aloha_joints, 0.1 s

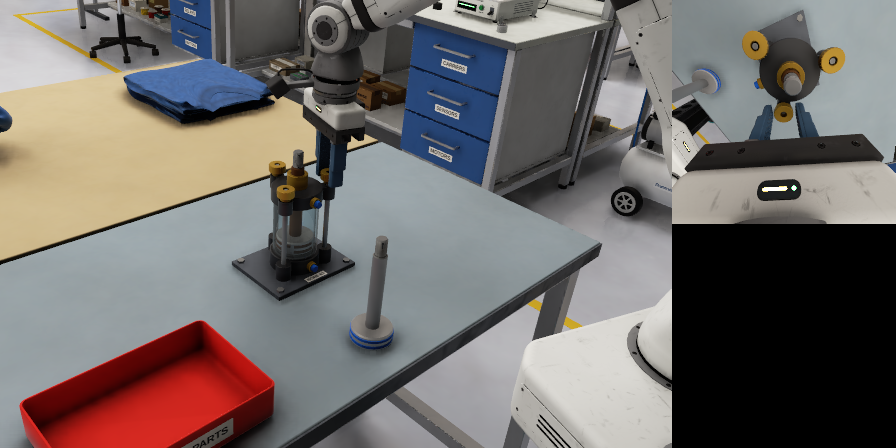R joints -35 28 96 0 56 -58, 510 314 165, 0 0 -100, 100 5 0, 32. Torso joints 480. Camera -327 716 611, 77 -39 -50, -41 -91 7
[-0.610, 0.491, 1.676, -0.001, 0.976, -1.012, 0.29, 0.480]

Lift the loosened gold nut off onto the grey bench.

[-0.610, 0.488, 1.679, 0.001, 0.977, -0.463, 0.29, 0.480]
